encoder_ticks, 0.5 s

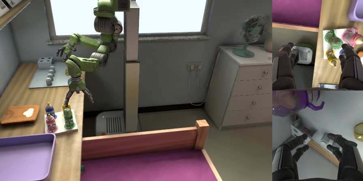R joints 1 -34 40 105 148 85 26, 491 -230 121, 61 -12 -78, -45 75 -48, 54, tips 18 -35 147, 18 35 147, -18 35 147, -18 -35 147. L joints 65 -16 77 55 110 159 -128, 253 569 194, 0 0 -100, 99 13 0, 126, tips 18 74 147, 18 -74 147, -18 -74 147, -18 74 147. Torso joints 723. Base. Camera 74 1678 977, -12 -83 -54, -99 13 3
2055,1656,2500,3240,3735,3019,2347,54,18,-35,147,18,35,147,-18,35,147,-18,-35,147,2788,1871,2928,2676,3298,3863,595,126,18,74,147,18,-74,147,-18,-74,147,-18,74,147,723,0,0,2048

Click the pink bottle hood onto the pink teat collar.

2051,1646,2466,3244,3769,2861,2184,53,18,-35,147,18,35,147,-18,35,147,-18,-35,147,2788,1871,2928,2676,3298,3863,595,126,18,74,147,18,-74,147,-18,-74,147,-18,74,147,723,0,0,2048
